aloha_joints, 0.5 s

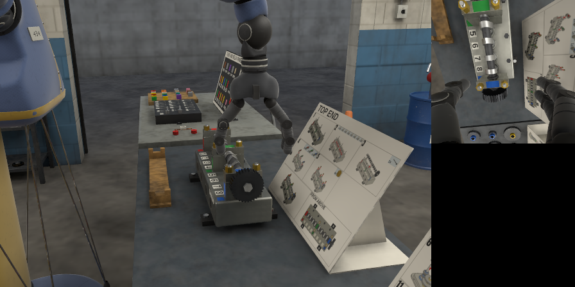R joints 114 56 -122 101 -76 10 139, 748 -465 214, 1 0 -100, 99 -11 1, 136, tips 0 -80 177, 15 78 178, -15 78 178. Torso joints 743. Base. Camera 561 -1335 513, 10 94 -31, 99 -11 -2
[1.991, 0.985, -2.125, 1.766, -1.325, 0.174, 2.422, 0.89, 0.000, -0.080, 0.177, 0.015, 0.078, 0.178, -0.015, 0.078, 0.178, 0.743, 0.000, 0.000, 0.000]

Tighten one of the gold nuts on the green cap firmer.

[1.997, 0.920, -2.136, 1.829, -1.288, 0.180, 2.146, 0.68, 0.000, -0.067, 0.177, 0.015, 0.056, 0.178, -0.015, 0.056, 0.178, 0.743, 0.000, 0.000, 0.000]
